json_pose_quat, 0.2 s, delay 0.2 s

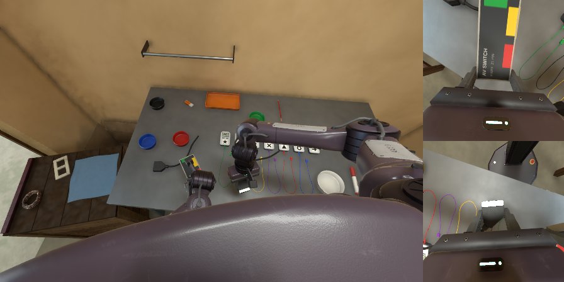R 298 -184 113, -26 -2 -97, -8 100 0, 46. L 339 -8 99, 25 7 -97, 25 -97 0, 70. Base. Head -12 60. Camera 120 -16 839, 49 -10 -87, -21 -98 0
{"right": {"position": [0.298, -0.184, 0.113], "rotation": [0.132, 0.041, -0.990, 0.006], "gripper": 0.046}, "left": {"position": [0.339, -0.008, 0.099], "rotation": [0.017, -0.984, -0.125, -0.129], "gripper": 0.070}, "base": [0.000, 0.000, 0.000], "head": [-0.210, 1.045]}

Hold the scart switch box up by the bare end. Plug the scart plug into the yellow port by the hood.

{"right": {"position": [0.339, -0.145, 0.114], "rotation": [0.129, -0.108, -0.986, -0.016], "gripper": 0.036}, "left": {"position": [0.336, 0.011, 0.103], "rotation": [0.019, -0.979, -0.153, -0.130], "gripper": 0.060}}
